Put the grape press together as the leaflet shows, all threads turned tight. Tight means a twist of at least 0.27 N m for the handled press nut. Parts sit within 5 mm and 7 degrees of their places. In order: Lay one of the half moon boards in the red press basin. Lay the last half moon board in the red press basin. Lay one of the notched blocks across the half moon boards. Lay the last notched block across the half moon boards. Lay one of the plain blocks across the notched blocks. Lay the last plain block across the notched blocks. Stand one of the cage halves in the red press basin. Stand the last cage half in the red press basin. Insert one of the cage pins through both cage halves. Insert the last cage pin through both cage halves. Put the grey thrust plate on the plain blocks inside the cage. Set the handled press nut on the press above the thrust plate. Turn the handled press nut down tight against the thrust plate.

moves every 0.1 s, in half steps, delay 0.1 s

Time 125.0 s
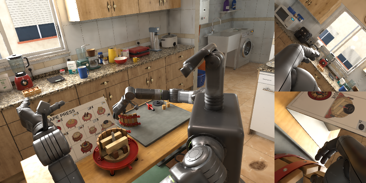C524 R454677551493583555416525452030t515524624i523569625m506569625r490540566l479539560e553638535 L416565398501498600599516500096t515512623i521394624m504394625r487393622l472396602e471641329

Rt500504500i500495500m500496500
Rm500496500
Rt500503500i500495500m500496500
Rt500503500i500495500m500496500
Rt500503500i500495500m500496500
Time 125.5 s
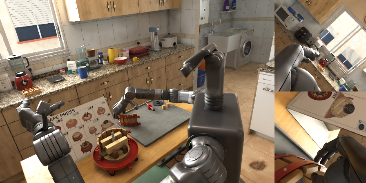C524 R454677551493583555416525452021t515528624i523564625m506565625r490540566l479539560e553638535 L416565398501498600599516500096t515512623i521394624m504394625r487393622l472396602e471641329

Rt500503500i500495500m500496500
Rt500503500i500495500m500496500
Rt500503500i500500499m500496500
Rt500504500i500501499m500495500
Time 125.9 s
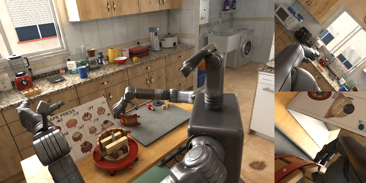C524 R454677551493583555416525452013t515531624i524559626m506560625r490540566l479539560e553638535 L416565398501498600599516500096t515512623i521394624m504394625r487393622l472396602e471641329

Rt500504500m500495500
Rt500499500m500501500
Rt500503499i500498500m500499499r500500499
Rt501508497i499496499m500497497r500500497l500501498
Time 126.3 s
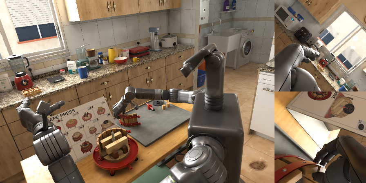C524 R454677551493583555416525452010t515533624i524560625m506557626r490540566l479539560e553638535 L416565398501498600599516500096t515512623i521394624m504394625r487393622l472396602e471641329

R500496500t501511497i499495499m500495498l501500497
R501486497r500500497l501500497
R501472497t500508498r500500497l501501497
R501452497t500506498i499495498r500500497l501500497
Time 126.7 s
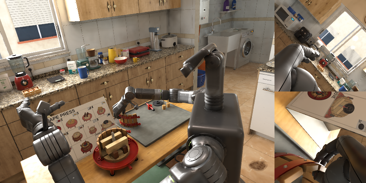C524 R454677551493583555416525452007t516536623i523558625m507557625r490540563l479539557e553638535 L416565398501498600599516500096t515512623i521394624m504394625r487393622l472396602e471641329

R505436492502496499500t499507498i499494498m499496498r500500497l500500498
R517424470502486499500r500500497l500500498
R530422447500476500500t497508498m500499500l500500498e521472516
R538434429500468500500t497508497m500499500r500501498l500501498e530476517
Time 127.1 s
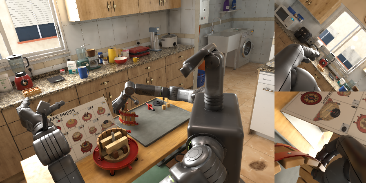C524 R455667550492583555417525450006t518535624i523559625m506554624r490540560l479539554e553634537 L416565398501498600599516500096t515512623i521394624m504394625r487393622l472396602e471641329

R541446419500464500500
R539452414499462498500
R538452410499462498500t496508497r499501499l500501499
R533452409499460498500
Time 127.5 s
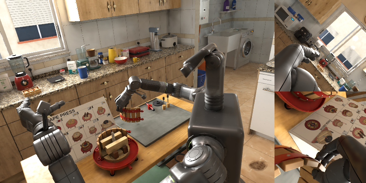C524 R462654533477583551433525430006t517536624i523559625m506555624r490541558l479540552e559630540 L416565398501498600599516500096t515512623i521394624m504394625r487393622l472396602e471641329

R531452408500460500500
R527450410500460500500r500501499l500501499
R526452408501462497500
R524452406501462497500
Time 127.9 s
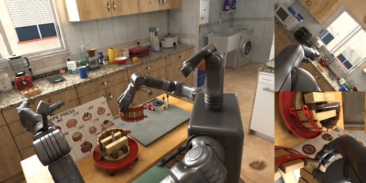C524 R468644514464582543454525415006t516536624i523559625m506555625r490541557l478541551e559628540 L416565398501498600599516500096t515512623i521394624m504394625r487393622l472396602e471641329

R520452408500462500500
R516452409500462500500
R515452407499460498500
R512454409499460498500
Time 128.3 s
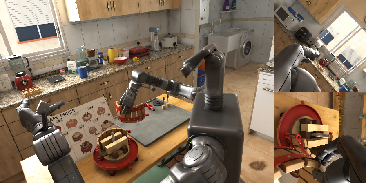C524 R472635495454582533479526406006t516536624i523559625m506555625r490542556l478542551e552626538 L416565398501498600599516500096t515512623i521394624m504394625r487393622l472396602e471641329

R508458410500460500500
R505462409500462500500
R503468409500462500500e442480468
R502488410500462500500t496507498i499493498r500501500
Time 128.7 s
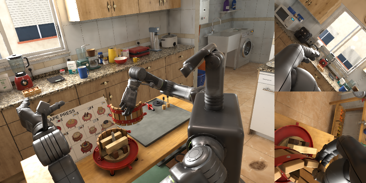C524 R473627476447583518506526404006t516536623i523559625m506555625r490542556l478542551e539623533 L416565398501498600599516500096t515512623i521394624m504394625r487393622l472396602e471641329

R499514413500462500500
R496546418500464500500
R494564425500468500500
R495566438500474500500
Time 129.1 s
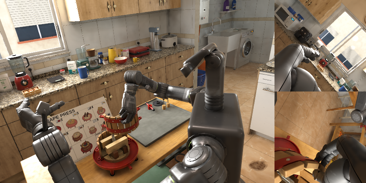C524 R473628459444583505529525408007t515535624i523559625m506555625r490543556l478542551e529624525 L416565398501498600599516500096t515512623i521394624m504394625r487393622l472396602e471641329

R496554455500480500500
R498540471501486502500
R500528483501492502500
R502514495t498509497i500493497m500497499
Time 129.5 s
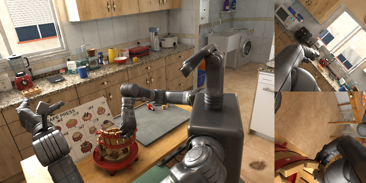C524 R471641447445583496545525414007t514535624i523558625m506555625r490543556l478542551e526631520 L416566398501498600599516500096t515512623i521394624m504394625r487393622l472396602e471641329

R502504499
hold
R503496501
hold
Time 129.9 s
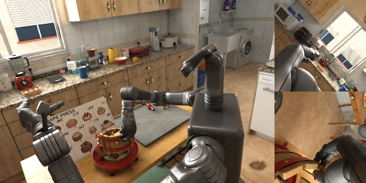C524 R471644445444583495546526415006t514535624i524558625m506555625r490543556l478542551e526632519 L416565398501498600599516500096t515512623i521394624m504394625r487393622l472396602e471641329

hold
R505496502t499510497i498494498
R506496504
hold
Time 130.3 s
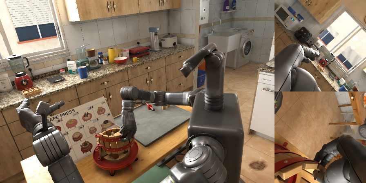C524 R471644445444583495546526415006t514535624i524557625m506555625r490543556l478542551e526632519 L416565398501498600599516500096t515512623i521394624m504394625r487393622l472396602e471641329

hold
hold
R504498501501496502500
R504498501503492501500
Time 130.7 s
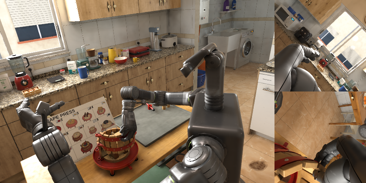C524 R471644446444583495546526415006t514535624i524558625m506555625r490543556l478542551e526632520 L416566398501498600599516500096t515512623i521394624m504394625r487393622l472396602e471641329

R504500501503488501500
R504500501503486501500t500509497i499493498
R504504501505484502500
R506506500505484502500
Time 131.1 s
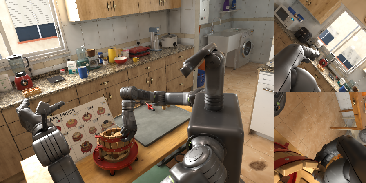C524 R471645446444582491552527419006t514535624i524558625m506555625r490543556l478542551e526633519 L416566398501498600599516500096t515512623i521394624m504394625r487393622l472396602e471641329

R506524500503486503500
R504542501503490501500
R503552501
R503550501
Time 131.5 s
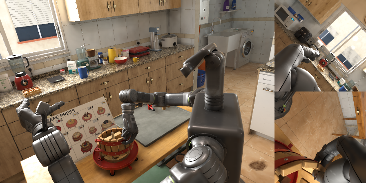C524 R472650445444582488560530426006t515535624i524558625m506555625r490543556l478542551e526635519 L416566398501498600599516500096t515512623i521394624m504394625r487393622l472396602e471641329

R503544501
R503538503
R503530503
R503524503
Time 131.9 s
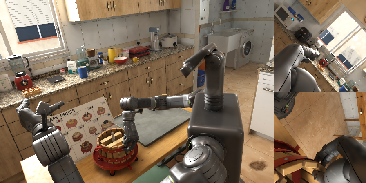C524 R471660445444582488560530426006t515535624i524558625m506555625r490543556l478542551e529640519 L416566398501498600599516500096t515512623i521394624m504394625r487393622l472396602e471641329

R503516501
R503508501
hold
R503498501
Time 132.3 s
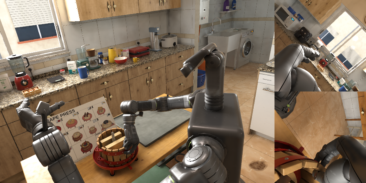C524 R471665445444582488560530426006t515535624i524558625m506555625r490543556l478542551e530643519 L416565398501498600599516500096t515512623i521394624m504394625r487393622l472396602e471641329

hold
hold
R501496504
R499496504
R498496507502498499500
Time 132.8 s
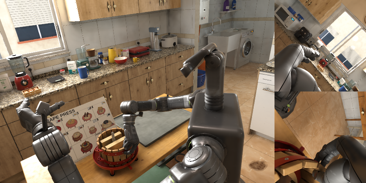C524 R471665446444582488560530426006t515535624i524558625m506555625r490543556l478542551e530643519 L416566398501498600599516500096t515512623i521394624m504394625r487393622l472396602e471641329

R495496510
R494496513
R493496515
R493496515
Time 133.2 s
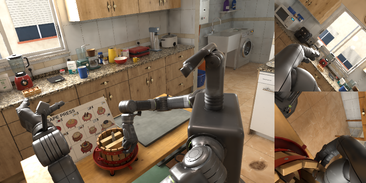C524 R470665447445583488561530427006t515535624i524558625m506555625r490543556l478542551e530642519 L416566398501498600599516500096t515512623i521394624m504394625r487393622l472396602e471641329

R494496513
R496496508
R499498504t500509497i498492497
R501498504
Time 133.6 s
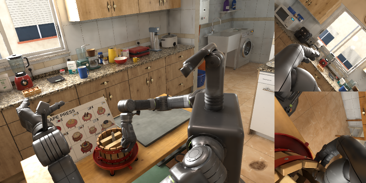C524 R468665450445583488561530427006t515535624i524558625m506555625r490543556l478542551e530642519 L416565398501498600599516500096t515512623i521394624m504394625r487393622l472396602e471641329

hold
hold
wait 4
R502498499
hold
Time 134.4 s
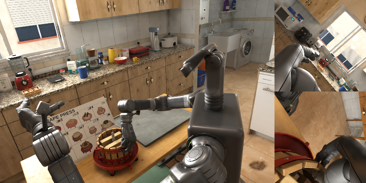C524 R468665450445583488561530427006t515535624i523558625m506555625r490543556l478542551e530642519 L416566398501498600599516500096t515512623i521394624m504394625r487393622l472396602e471641329

hold
hold
R503500501t500505499i500496499m500499500
Rt500501500i500501500m500499500
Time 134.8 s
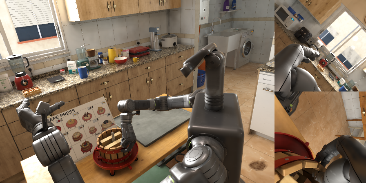C524 R468665450445583488561530427006t515535624i523557625m506555625r490543556l478542551e530642519 L416565398501498600599516500096t515512623i521394624m504394625r487393622l472396602e471641329

Rt500499500m500501500
Rt500499500i500502500m500502500
Rt500498500i500503500m500503500
Rt500498499i500503500m500504500
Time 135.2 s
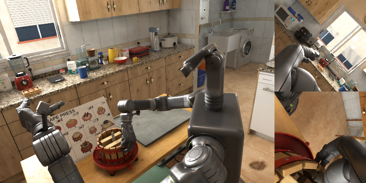C524 R468665450445583488561530427010t515532624i523558625m506556625r490543556l478542551e530642519 L416566398501498600599516500096t515512623i521394624m504394625r487393622l472396602e471641329

Rt500493499i500507500m500510500r500499502l500499503
Rt500494500m500509500r500498506
Rt500496500i500505500m500507500r500499505l501498506
Rr500499503l500499503
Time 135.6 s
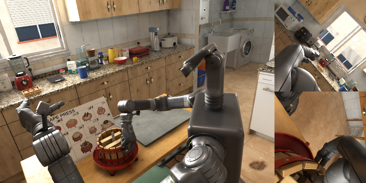C524 R468665450445583488561530427019t515528624i523563625m506562625r490542557l478541552e530642519 L416566398501498600599516500096t515512623i521394624m504394625r487393622l472396602e471641329

R503490501t501500500r500500502l500500503
R503480501r500500502l500500502
R503466501r500500502
R504456501r500500502
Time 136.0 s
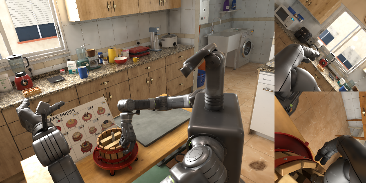C524 R468665450445583488561530427026t515526624i523567625m506567625r490541562l478540556e530641519 L416566398501498600599516500096t515512623i521394624m504394625r487393622l472396602e471641329

R509456501r500500502l501500501
R513468502
R514482503
Rr500499501l500499501
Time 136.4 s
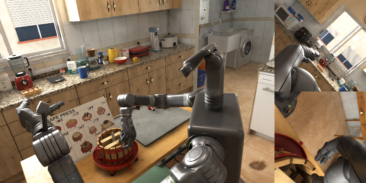C524 R469656450445583488561530427026t515526624i523567625m506567625r490541565l479540558e528638520 L416565398501498600599516500096t515512623i521394624m504394625r487393622l472396602e471641329

R503496501
hold
hold
hold
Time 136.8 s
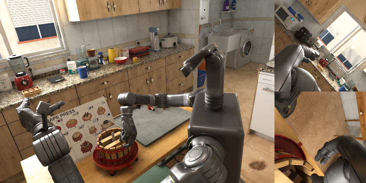C524 R469655450445583488561530427026t515526624i523567625m506567625r490540566l479539559e528637520 L416565398501498600599516500096t515512623i521394624m504394625r487393622l472396602e471641329

hold
Rt500496501i500506502m500497498
Rt499485503i498519503m499484486
Rt500472501i497528501m499479470
Rt500468498i493530497m500482459
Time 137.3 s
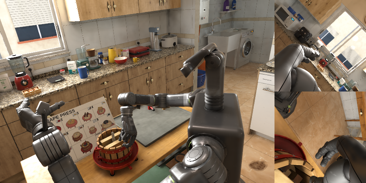C524 R469655450445583488561530427036t515517626i522579628m505557616r490540566l478539559e528637520 L416565398501498600599516500096t515512623i521394624m504394625r487393622l472396602e471641329

Rt500476497i494521496m501492465
Ri495511497m501497483
Rt500495499m501499494
Rm500500497
